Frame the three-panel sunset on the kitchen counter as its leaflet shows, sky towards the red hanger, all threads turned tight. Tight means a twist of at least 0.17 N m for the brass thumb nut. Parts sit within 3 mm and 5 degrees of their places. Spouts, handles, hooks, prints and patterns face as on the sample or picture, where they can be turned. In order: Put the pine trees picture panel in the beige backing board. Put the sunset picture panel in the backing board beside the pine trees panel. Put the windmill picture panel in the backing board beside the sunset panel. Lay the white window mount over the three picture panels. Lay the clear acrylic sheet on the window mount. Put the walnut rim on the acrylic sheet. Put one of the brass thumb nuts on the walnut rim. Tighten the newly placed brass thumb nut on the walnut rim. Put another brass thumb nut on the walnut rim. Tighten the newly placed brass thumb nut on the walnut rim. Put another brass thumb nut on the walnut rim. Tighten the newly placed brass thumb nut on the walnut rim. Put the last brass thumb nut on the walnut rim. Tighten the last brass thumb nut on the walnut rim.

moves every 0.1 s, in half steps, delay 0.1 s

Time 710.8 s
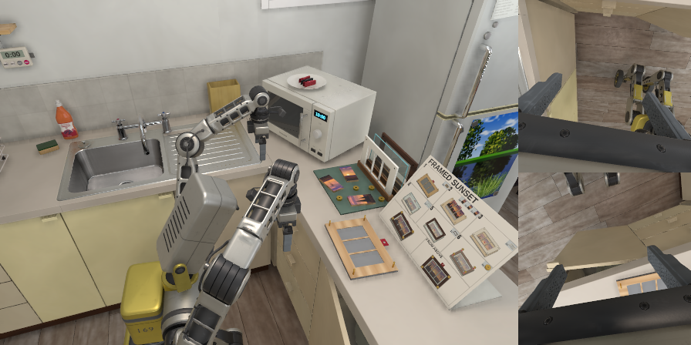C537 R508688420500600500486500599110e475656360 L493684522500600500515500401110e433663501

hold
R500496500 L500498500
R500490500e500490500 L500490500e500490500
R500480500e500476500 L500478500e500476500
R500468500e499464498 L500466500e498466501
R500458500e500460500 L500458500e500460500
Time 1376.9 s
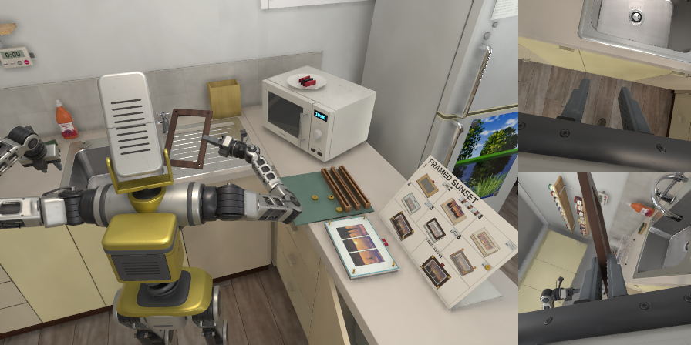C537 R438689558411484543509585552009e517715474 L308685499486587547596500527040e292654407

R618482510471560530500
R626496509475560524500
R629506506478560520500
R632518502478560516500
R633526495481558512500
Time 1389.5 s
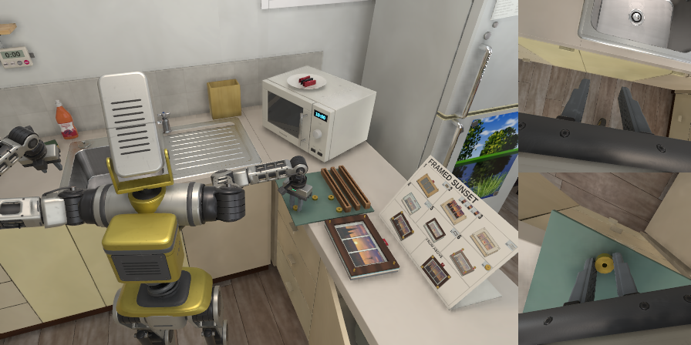C537 R530750512500600500420500560024e459704501 L308685499486587547596500528040e292654407

R512462486500472500500e512486508
R519458479500458500500e516468517
R526460469500442500500e520456522
R536464463498430501500e532450523
R547470458500424500500e544448520
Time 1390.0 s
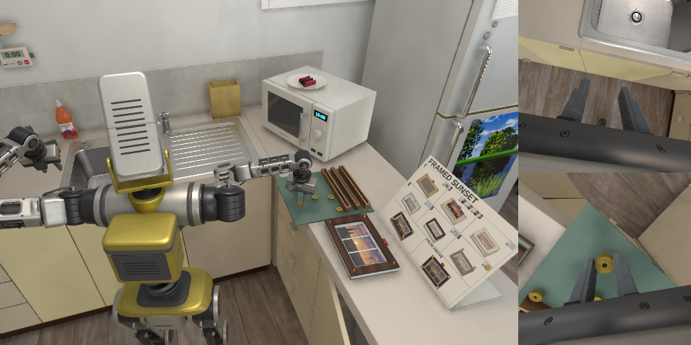C537 R533740508500600500405500531024e462698505 L308685499486587547596500528040e292654407

R555476457500422500500e556464513
R562480456499420498500e563478505
R564484457499418498500e566478502
R561486459500420500500e566484498
R554490464500424500500
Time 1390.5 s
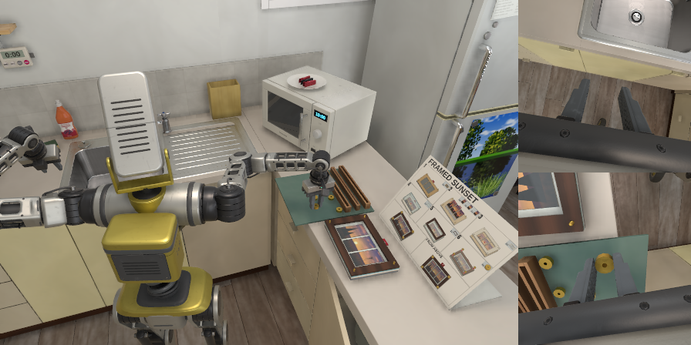C537 R548734496500600500408500460024e478688508 L308685499486587547596500527040e292654407

R546494471499436498500
R537496480499448498500
R523496488500464500500
R512498493500478500500
hold
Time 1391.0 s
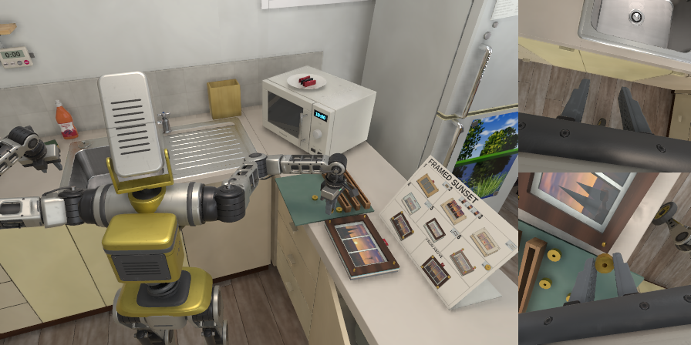C537 R560732489500600500442500418024e490689505 L308685499486587547596500527040e292654407

hold
R500498500500500500500
hold
R500502500
R500512500
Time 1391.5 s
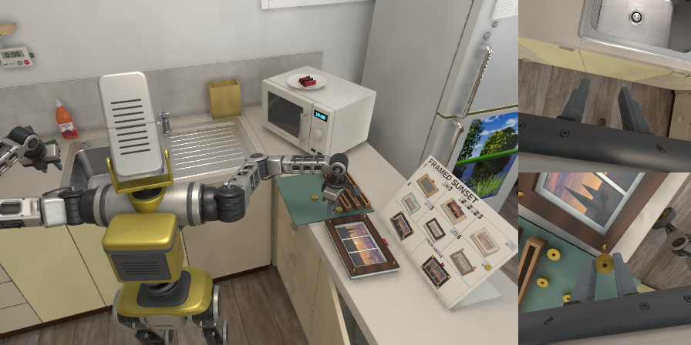C537 R560732488500600500446500416024e491689505 L308685499486587547596500527040e292654407

R500522500
R500534500
R500542500
R500538500
R498528501
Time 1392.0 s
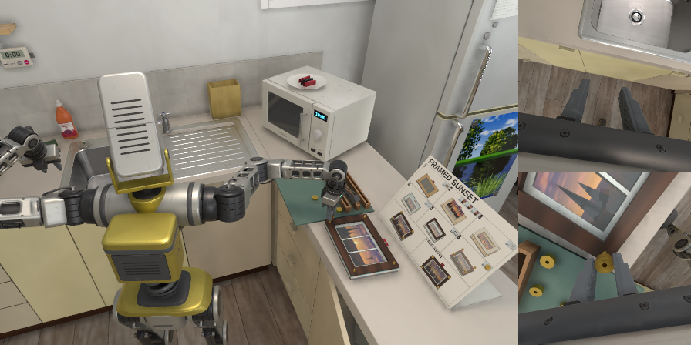C537 R560740488500600500446500416024e490693504 L308685499486587547596500527040e292654407

R500518500
R500512500
R500510500
R500508500
R500504500
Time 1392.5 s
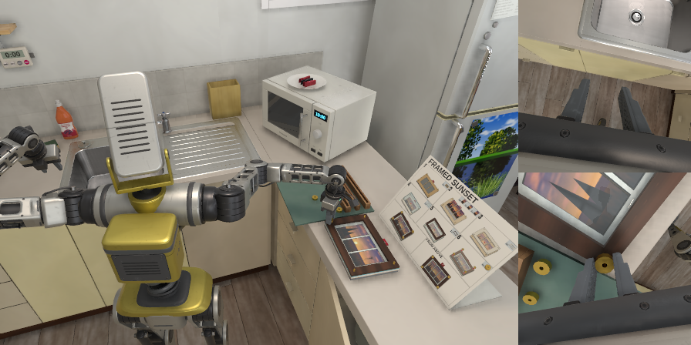C537 R560744488500600500446500416024e490695503 L308685499486587547596500527040e292654407

hold
hold
R500502500500528500506
R500502500500562500500e501482506
R500502500500590500500
R500502500500610500500
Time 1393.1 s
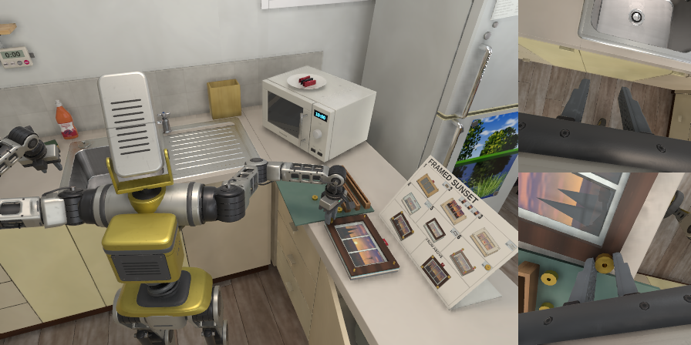C537 R560744488500600500423500436024e490694504 L308685499486587547596500528040e292654407

R500502500500618500500
R500502500500618500500
R500502500500618500500e501474506
R500502500500620500500
R500502500500620500500
